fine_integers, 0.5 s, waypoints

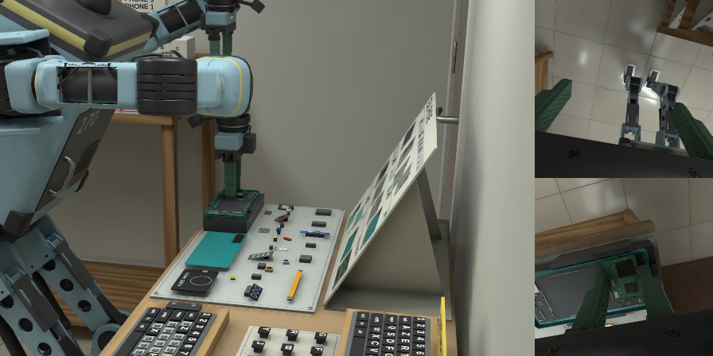R 420 -63 901, 0 0 -100, 2 100 0, 33. L 329 231 1105, 0 0 -100, 0 -100 0, 110. Base. Camera 757 -1616 1405, -16 94 -29, 98 17 1
42001,-6335,90075,327,31396,-10,3310,32855,23071,110511,-31413,3,8,11000,0,0,0

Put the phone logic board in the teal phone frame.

42129,-6408,89733,336,31394,-10,2841,32868,23070,110510,-31413,1,10,11000,-13,-26,0
